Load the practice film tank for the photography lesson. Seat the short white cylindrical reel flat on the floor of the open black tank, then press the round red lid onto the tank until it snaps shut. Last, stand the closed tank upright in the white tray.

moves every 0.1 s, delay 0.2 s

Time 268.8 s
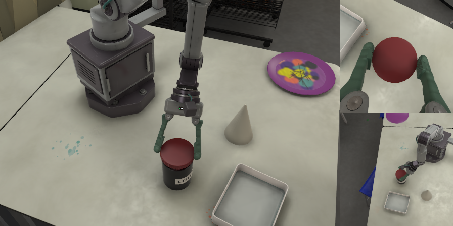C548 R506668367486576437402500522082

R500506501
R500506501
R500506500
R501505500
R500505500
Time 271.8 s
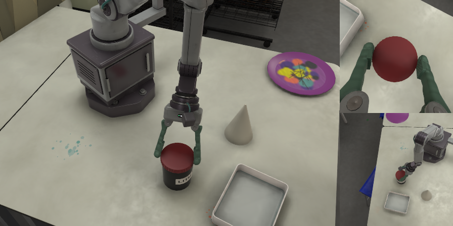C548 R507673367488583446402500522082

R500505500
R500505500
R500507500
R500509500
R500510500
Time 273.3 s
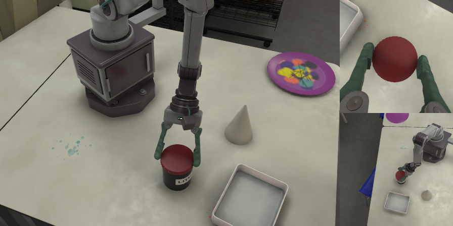C548 R507674367488583446402500522082

R501491500501500499500
R503481499501499499500
R509474495500497500500
R516472492500494500500
R527475488500489500500
R537480484500485500500
R543486481499483500500
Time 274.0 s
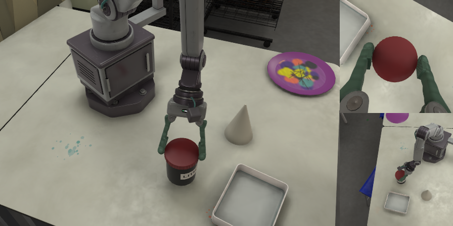C548 R511663365492584447401500515082

R546491479499482499500
R547496478500482499500
R547499478500483500500
R546501480500485500500
R541503482500487500500
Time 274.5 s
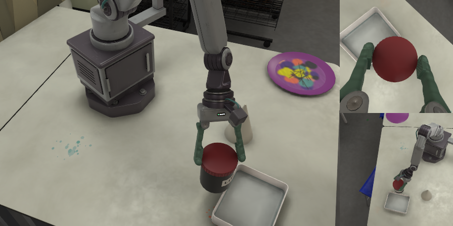C548 R535659354508584447401500485082

R531504486499490500500
R521505490499494499500
R511503495500497499500
R503501499500499500500
R500500500
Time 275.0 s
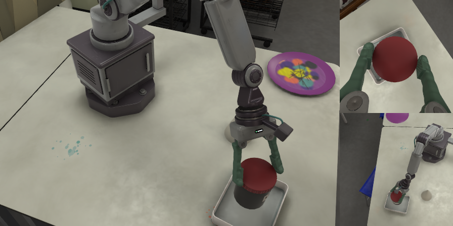C548 R552661347518584449405500467082

hold
hold
R499508500
R499516500
R500519500
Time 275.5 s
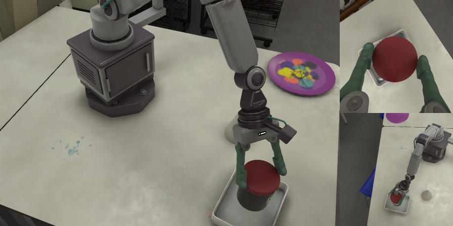C548 R552661346518584449406500467082

R500518501
R500515501
R500511501
R500508500
R500507500
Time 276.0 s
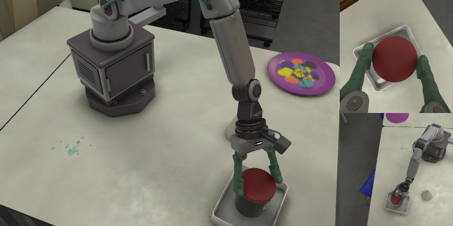C548 R552671346518584449406500467082

R499504500
hold
hold
R500501501501500500518
hold
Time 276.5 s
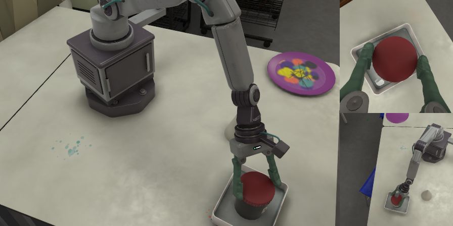C548 R552673346518584449406500467082

hold
hold
R499499500
R498492503
R497484508
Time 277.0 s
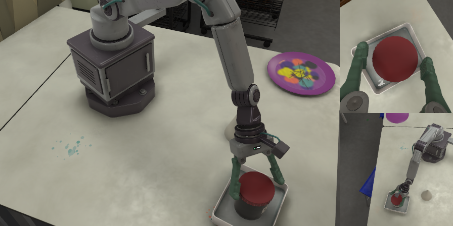C548 R552673347518584449406500467100

R496478513499500500500
R494476518498500500500
R491472524497500499500
R490470529496500499500
R491475525497500499500
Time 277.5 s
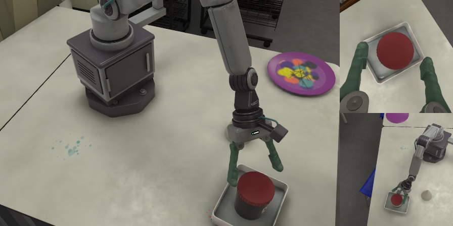C548 R550663353518583448406500467100

R493483518498500499500
R496492509
hold
hold
hold
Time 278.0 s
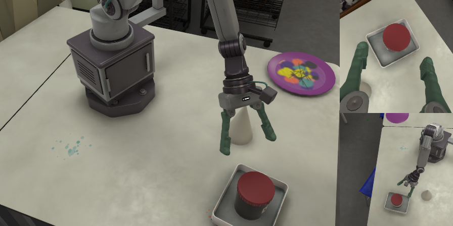C548 R546653363520580444406500467100

hold
hold
hold
hold
hold
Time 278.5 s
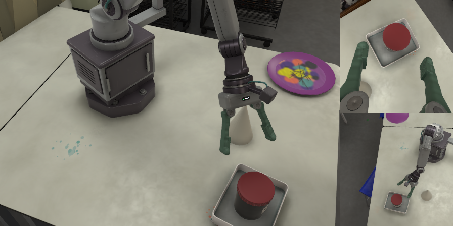C548 R546654363520581444406500467100

hold
hold
hold
hold
hold
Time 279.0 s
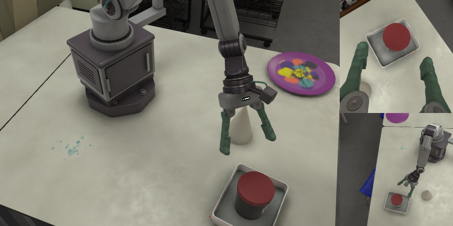C548 R546654363520581444406500467100

hold
hold
hold
hold
hold
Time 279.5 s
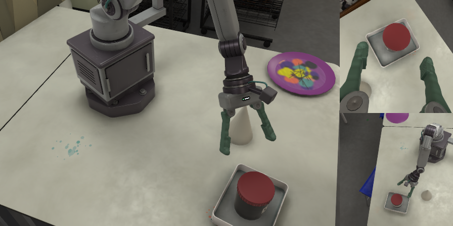C548 R546654363520581444406500467100

done
